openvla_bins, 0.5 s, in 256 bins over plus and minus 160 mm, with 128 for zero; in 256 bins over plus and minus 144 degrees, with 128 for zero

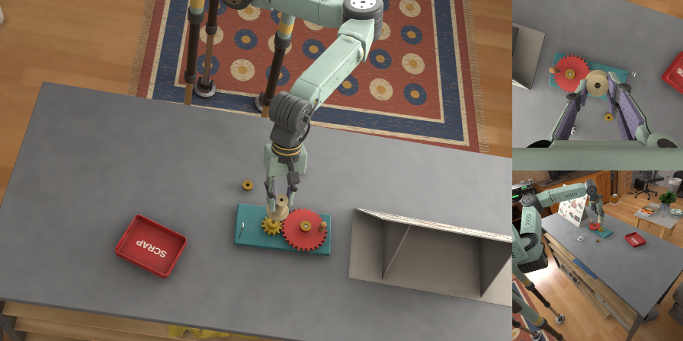R 56 65 1469, -6 76 65, -98 9 -20, 30. Base. Camera 1461, 13 -48 -87

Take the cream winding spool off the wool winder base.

137 75 163 129 127 125 43 128 128 128
